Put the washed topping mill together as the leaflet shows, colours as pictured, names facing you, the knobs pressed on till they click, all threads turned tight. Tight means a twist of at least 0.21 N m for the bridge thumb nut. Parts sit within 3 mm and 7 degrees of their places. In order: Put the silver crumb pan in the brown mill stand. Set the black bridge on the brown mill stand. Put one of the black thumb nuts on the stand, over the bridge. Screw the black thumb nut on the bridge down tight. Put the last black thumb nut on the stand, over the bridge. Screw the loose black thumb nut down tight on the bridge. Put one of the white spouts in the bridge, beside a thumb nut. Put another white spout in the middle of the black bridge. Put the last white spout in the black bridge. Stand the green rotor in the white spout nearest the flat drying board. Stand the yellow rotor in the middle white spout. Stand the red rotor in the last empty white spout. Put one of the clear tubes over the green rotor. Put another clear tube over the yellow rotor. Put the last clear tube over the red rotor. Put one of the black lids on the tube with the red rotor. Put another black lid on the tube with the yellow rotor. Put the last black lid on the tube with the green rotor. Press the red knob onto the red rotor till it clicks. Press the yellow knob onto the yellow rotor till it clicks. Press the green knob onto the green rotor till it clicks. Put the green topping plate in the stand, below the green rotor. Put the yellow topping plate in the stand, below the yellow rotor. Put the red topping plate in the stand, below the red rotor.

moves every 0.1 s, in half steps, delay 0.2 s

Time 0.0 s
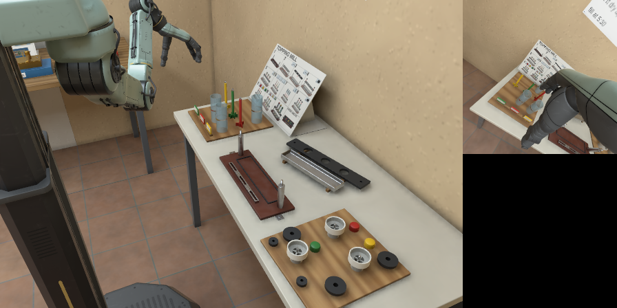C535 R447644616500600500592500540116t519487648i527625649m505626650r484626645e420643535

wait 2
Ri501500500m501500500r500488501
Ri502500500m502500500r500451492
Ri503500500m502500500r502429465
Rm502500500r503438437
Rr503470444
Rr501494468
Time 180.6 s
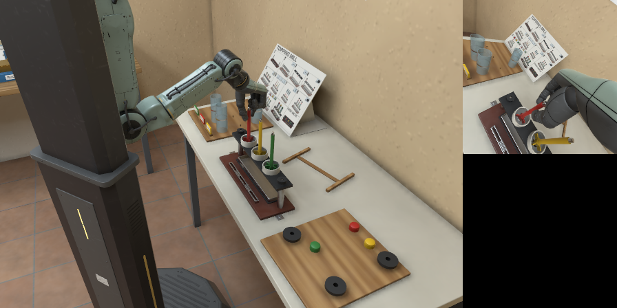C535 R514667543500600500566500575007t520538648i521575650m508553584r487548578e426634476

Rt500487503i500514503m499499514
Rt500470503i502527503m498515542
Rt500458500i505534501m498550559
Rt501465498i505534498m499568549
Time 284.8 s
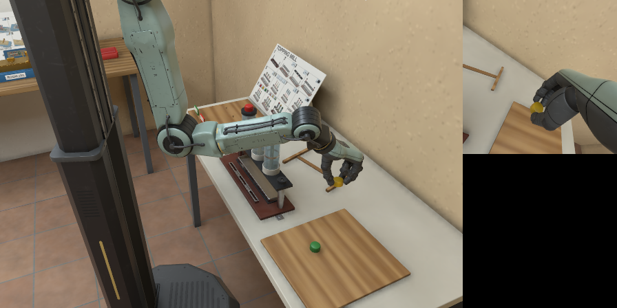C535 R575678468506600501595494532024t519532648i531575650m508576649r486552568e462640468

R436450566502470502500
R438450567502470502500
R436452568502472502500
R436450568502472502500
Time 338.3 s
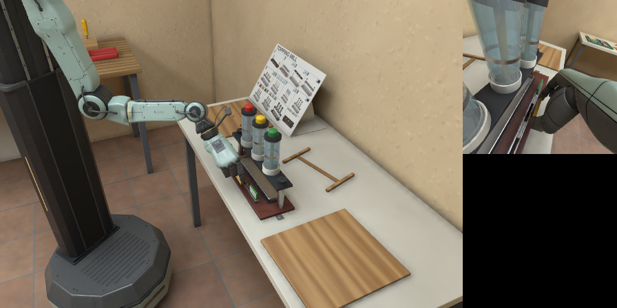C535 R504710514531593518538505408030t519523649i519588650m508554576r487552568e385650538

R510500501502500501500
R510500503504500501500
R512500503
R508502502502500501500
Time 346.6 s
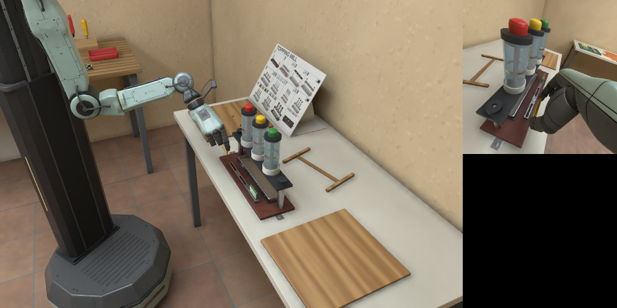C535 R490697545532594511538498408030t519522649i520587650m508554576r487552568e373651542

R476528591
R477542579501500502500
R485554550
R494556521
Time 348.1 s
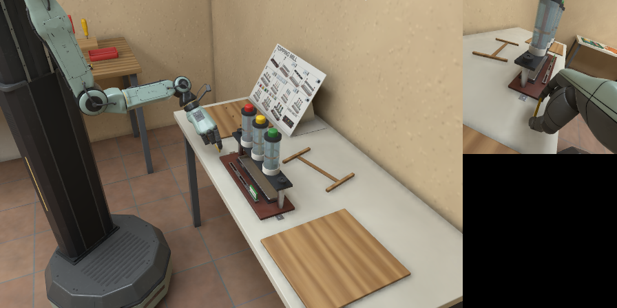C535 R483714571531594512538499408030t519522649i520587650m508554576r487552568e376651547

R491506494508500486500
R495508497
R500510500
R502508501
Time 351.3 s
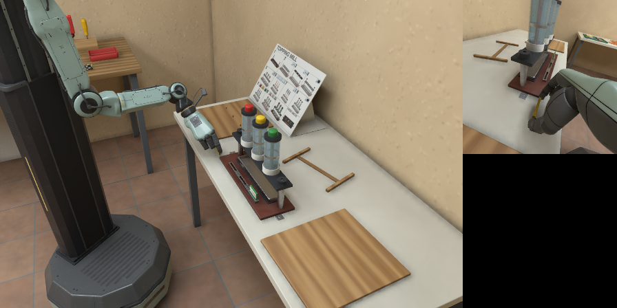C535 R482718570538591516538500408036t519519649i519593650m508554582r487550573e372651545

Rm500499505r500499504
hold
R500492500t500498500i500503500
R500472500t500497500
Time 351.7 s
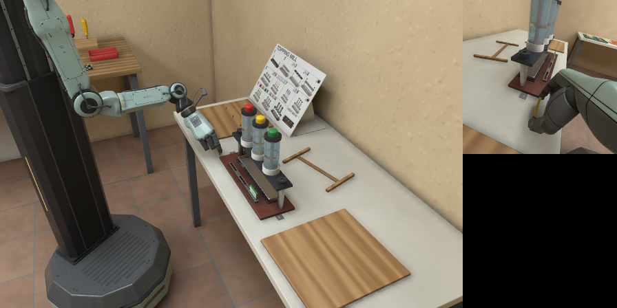C535 R482717570538591516538500408035t519519649i520593650m508553589r487549579e372651545

R500450500r500500501
R499430502497500505500
R499438502495500511500
R501476504494500513500
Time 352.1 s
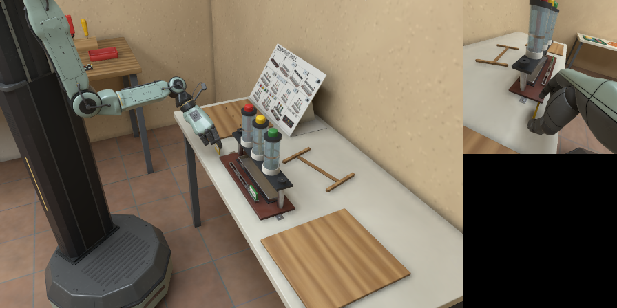C535 R482710570537592515538500408039t519516649i519596650m508553589r487549579e371652545

R503514503493500511500
R501530502496500507500
R500526500
R498514499
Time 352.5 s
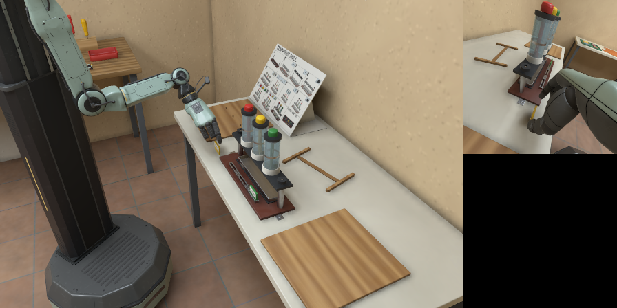C535 R482706571530595511538499408039t519516649i519596650m508553589r487549580e375651547

hold
R500500500
hold
hold
hold
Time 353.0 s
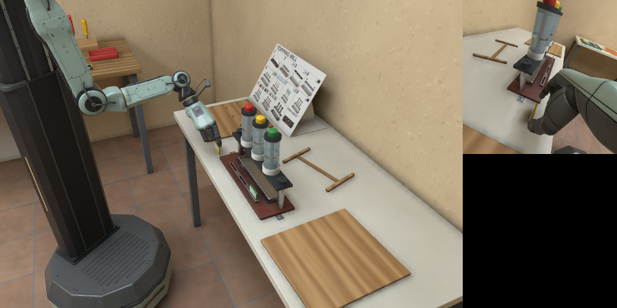C535 R482709571529595511538499408039t519516649i519596650m508553589r487549580e376651547

hold
R502518499
R507534498t500503500i500498500
R505538497t500506500i500495500
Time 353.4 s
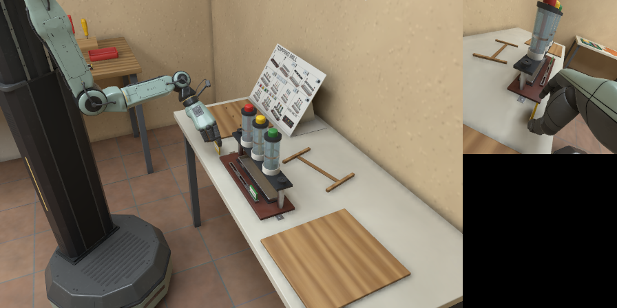C535 R482709571529595511538499408039t519516649i519596650m508553589r487549580e376651547

R501530498i500495500
R498516499t500505500i500495500
Rt500504500i500494500
Rt500499500i500499500
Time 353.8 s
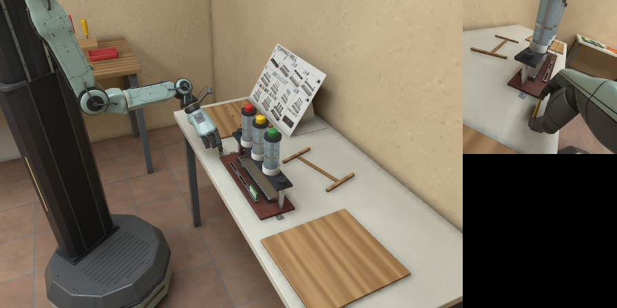C535 R483717570529595511538499408032t519521649i520591650m508553589r487549580e377651548

Rt501505499i501494499m500500499r500500499
Rt501512498i501488498m500500496r500500496
Rt501517497i502484497
R500498500m500500496r500500496
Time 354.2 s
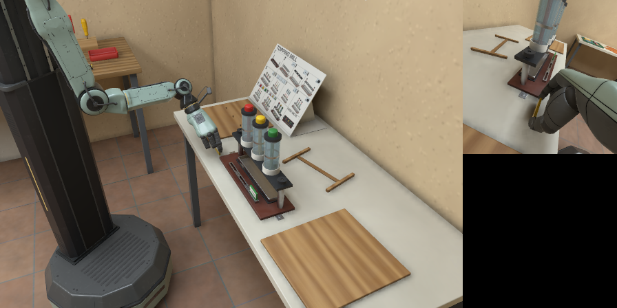C535 R483717570529595511538499408031t519521649i520590650m508553589r487549580e377651548

R500480500t501518497i502483497m500500496r500500497
R501462498m500500496r500500497
R504450485m500500496r500500497
R509444467m500500496r500501497
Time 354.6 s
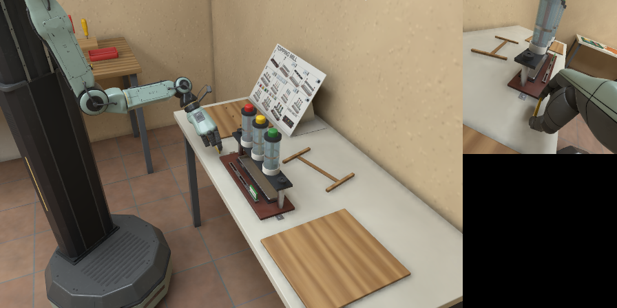C535 R483714570529595511538499408029t519523649i520589650m508553583r487549574e377651548

R517452443501500498500
R523466421t501517497m500500497r500501497
R527478408501500498500m500501497r500501497
R527486406
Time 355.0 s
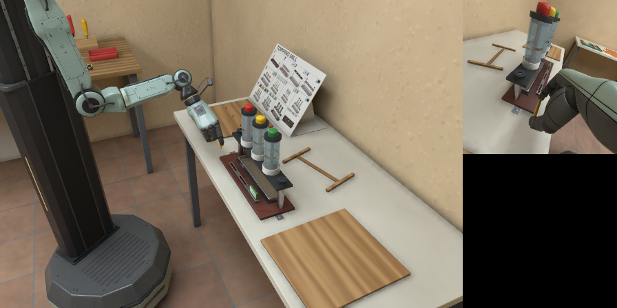C535 R485704563529595512539500408029t519523649i519589650m508553579r487550571e375651545

R527492406499500498500
R529492406499500496500r500501499
R529492406
R527492406
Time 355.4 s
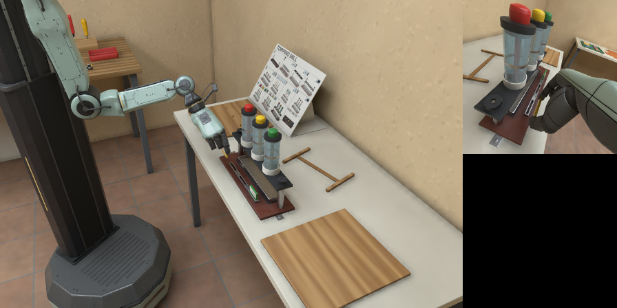C535 R491700540530595513539500408029t519523649i519588650m508554576r487551568e374651542

R527500408501502498500
R525508415501502496500
R518526439
R512542464
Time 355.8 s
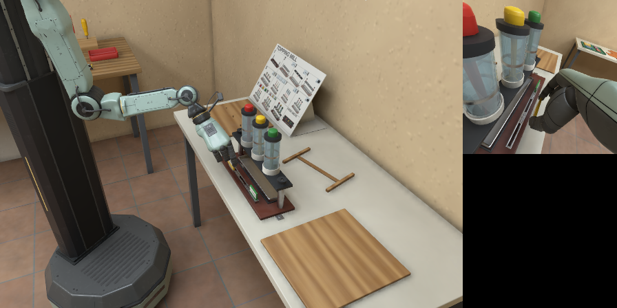C535 R497700520531594514539501408029t519523649i519588650m508554576r487552568e377651540

R504542485
R501532498
R499518502498500499500
hold
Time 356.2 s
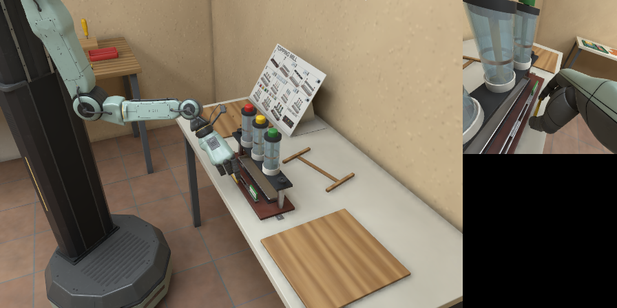C535 R500707513532594514539500408029t519523649i519588650m508554576r487552568e380651538

hold
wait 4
R502500501
R506502502502500501500
R510502503504500501500
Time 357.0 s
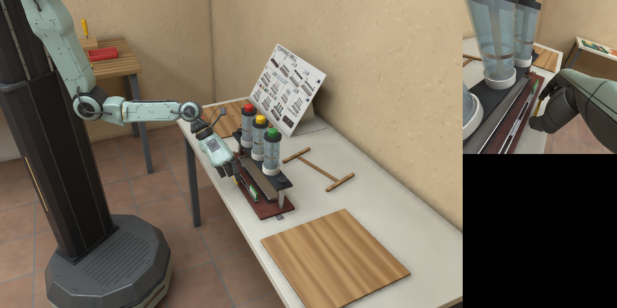C535 R500709513532594513539499408029t519523649i519588650m508554576r487552568e380651538

R512500503
R510500503502500501500
R509502505504500501500
R510502503
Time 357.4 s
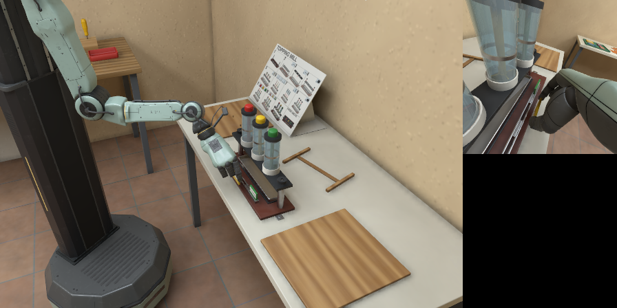C535 R501709514532594515539501408029t519523649i519588650m508554576r487552568e382650538

R510500503504500501500
R510500503
R510500503502500501500
R509502505504500501500
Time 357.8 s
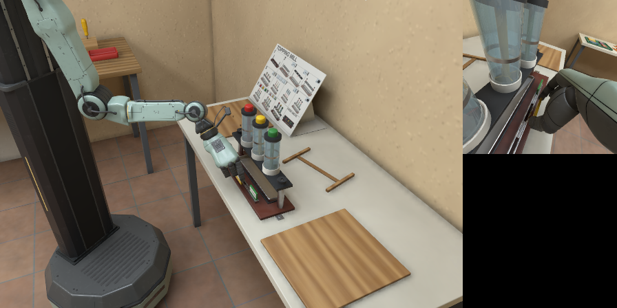C535 R504710515531593517539504408029t519523649i519588650m508554576r487552568e384650538

R510502503
R510500503501502502500
R510500503503502503500
R508502502
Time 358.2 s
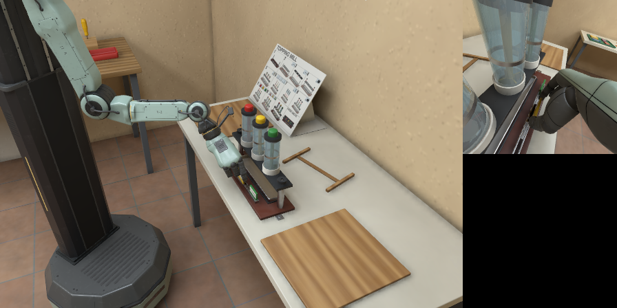C535 R505710515531593519539506408029t519523649i519588650m508554576r487552568e387649538

R504506501
R502506501
R500506500
R501504498
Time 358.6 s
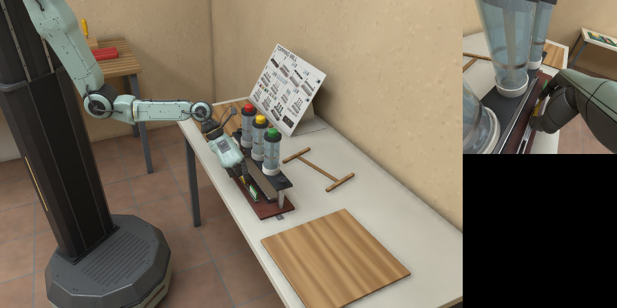C535 R507711516530593520538508408029t519523649i519588650m508554576r487552568e389648538

R503502495
R503502495496500501500
R500504500490500499500
R499506504488500497500
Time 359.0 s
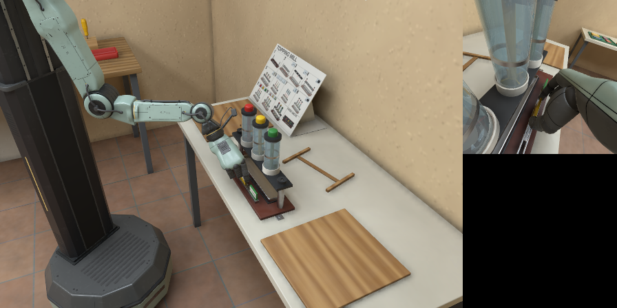C535 R508712515530593520538508408029t519523649i519588650m508554576r487552568e390648537

R499508504491500495500
R499508504495500495500
R498508501499500496500
R498508499
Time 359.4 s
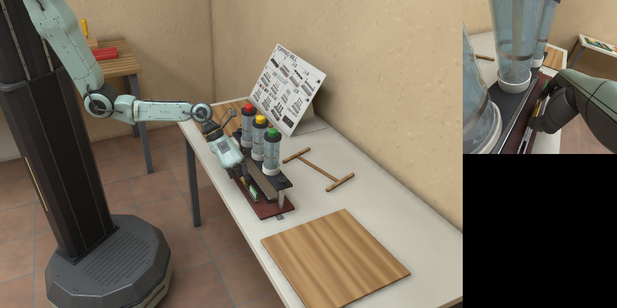C535 R508713516531594514538501408030t520522649i519587650m508554576r487552568e389649538

R500506500
R500506500
hold
hold
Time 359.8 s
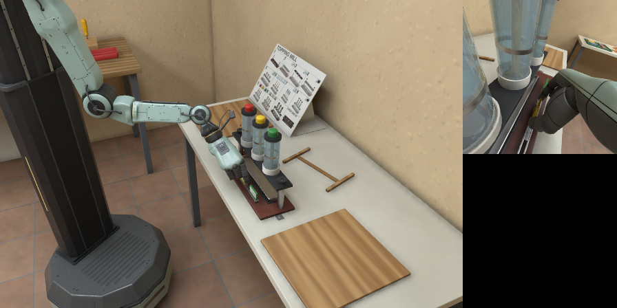C535 R507714516533593514538500408030t520522649i519587650m508554576r487552568e388649539

R499502498500500500500t500514498i502489498
Rt500505500i501496500
Rt500499500i500501500
hold
Ri500501500
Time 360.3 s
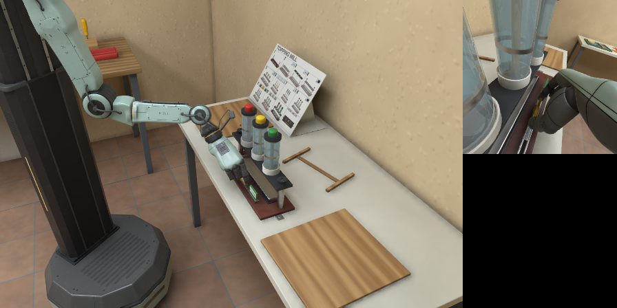C535 R507714516533593514538500408031t519521649i520587650m508554576r487552568e388649538

R500502500t500500499i500501500
Rt500498500i500503500
Rt500497500
hold
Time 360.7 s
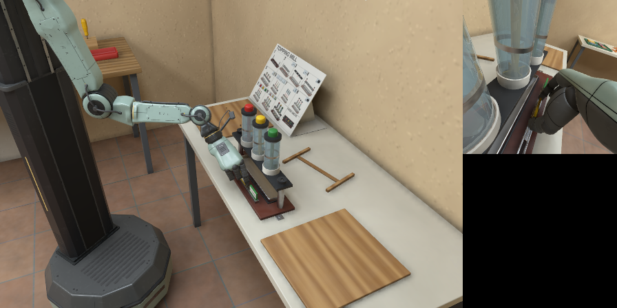C535 R507715516533593514538500408033t520519649i520589650m508554576r487552568e388649538

Rt500501500i500502500m500499504r500498504
Rm500500507r500499506
Rm500500507r500499506
Rm500500507r500499507
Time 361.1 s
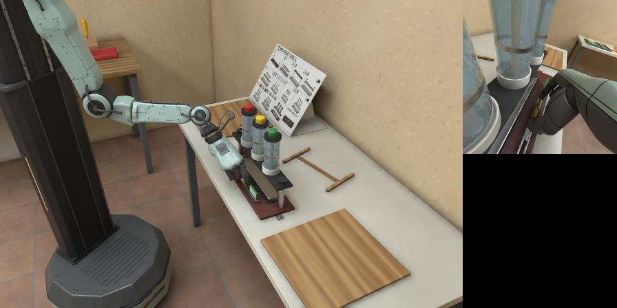C535 R507715516533593514538500408037t519517649i520592650m508554577r487551568e388649538

Rt500501500m500499506r500499506
Rm500499505r500499505
R500496500t500499500i500502500
R499478502t500497500i500503500
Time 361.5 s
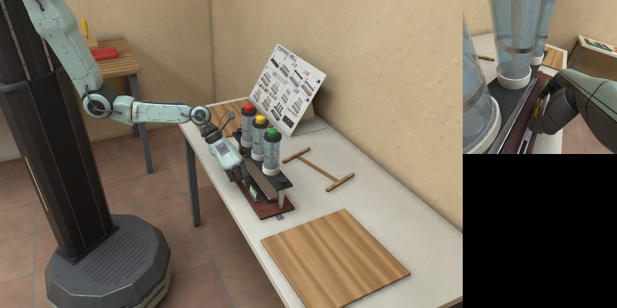C535 R507715516533593514538500408036t519519649i520593650m508553586r487549577e388649538

R498460506m500500501
R489448526t500498500
R478448552i500501500
R469462577
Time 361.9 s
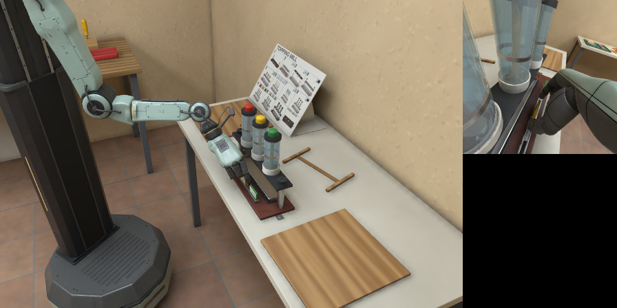C535 R507711516533593514538500407038t519517649i520595650m508552589r487549580e387649539

R463478592499500502500
R464490598
R461496599
R461498601499498502500
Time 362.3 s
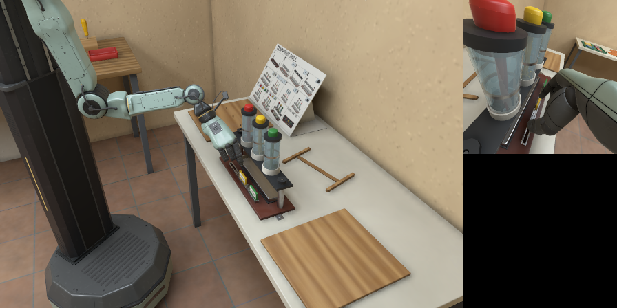C535 R501701532533593513538499407039t520516649i520596650m508552589r487549580e381650542

R461496601
R459498601501500502500
R459498599501500502500
R461498599
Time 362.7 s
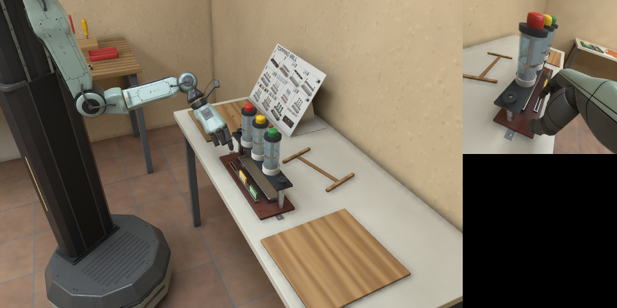C535 R492700553533594512538499407039t520516649i520596650m508552589r487549580e377651545

R461496601501498504500
R461496601
R461498601
R461498601501500502500
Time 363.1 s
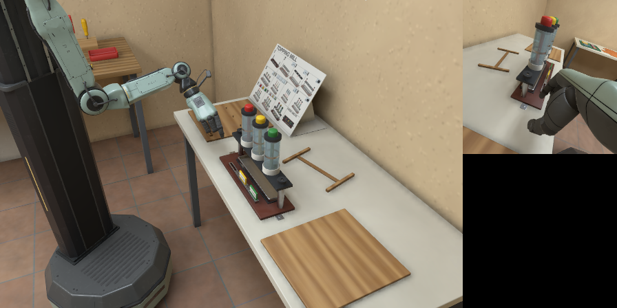C535 R483699575532594512538499407039t520516649i520596650m508552589r487549580e377651549

R461498601
R461496601
R459496601499500504500
R459500599
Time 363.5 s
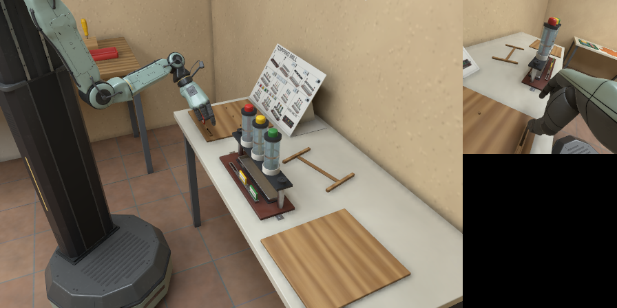C535 R474699597531594512537499407039t520516649i520596650m508552589r487549580e380649557

R464506596
R472522575
R478536552501498502500
R489540526
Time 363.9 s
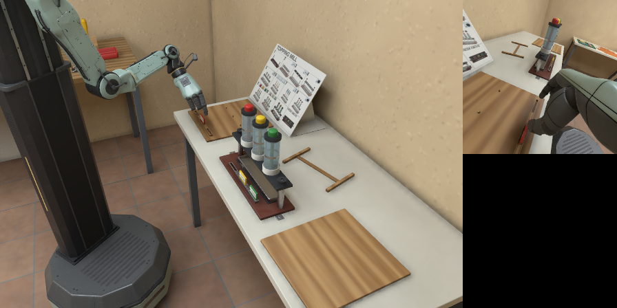C535 R466699618530595511537498407039t520516649i520596650m508552589r487549580e383646569

R498532508
R500518500
hold
hold
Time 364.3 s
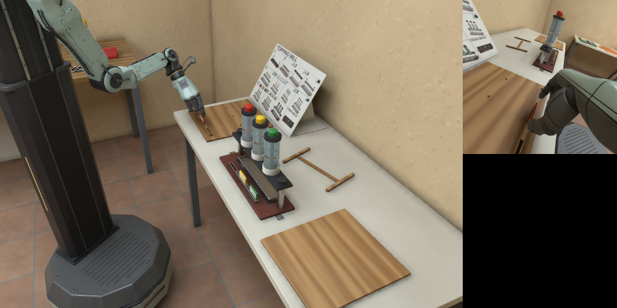C535 R463707625530595511538499407039t520516649i520596650m508552589r487549580e385644574

hold
hold
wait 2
R504516499
R509532496t500502500i500498500
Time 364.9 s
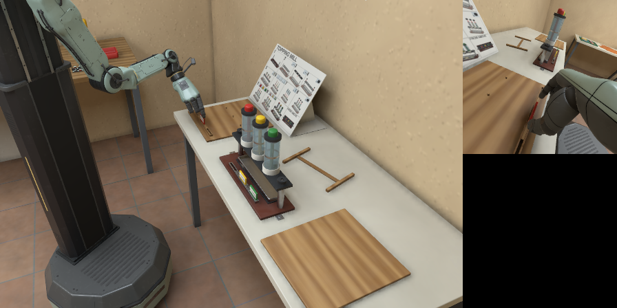C535 R463707625529595511538499407039t520516649i520596650m508552589r487549580e384644574

R509534498t500505500i500495500
R504528499
R500514500t500504500i500495500
R498504499t500504500i500495500
